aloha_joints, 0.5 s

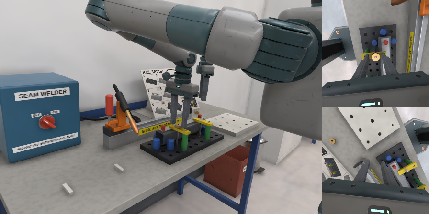R joints 96 49 -98 115 -89 85 18, 547 -246 172, 0 0 -100, -75 66 0, 41. L joints 103 20 -114 123 90 -67 -166, 453 45 125, 0 0 -100, 100 4 0, 44. Torso joints 771. Base. Camera -98 726 444, 67 -69 -28, -71 -71 6
[1.799, 0.345, -1.991, 2.155, 1.562, -1.168, -2.905, 0.35, 1.669, 0.847, -1.713, 2.010, -1.545, 1.480, 0.313, 0.32, 0.771, 0.000, 0.000, 0.000]

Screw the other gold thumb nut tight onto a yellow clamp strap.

[1.829, 0.347, -1.977, 2.158, 1.601, -1.176, -2.086, 0.35, 1.603, 0.900, -1.756, 1.669, -1.571, 1.405, -0.456, 0.35, 0.769, 0.000, 0.000, 0.000]
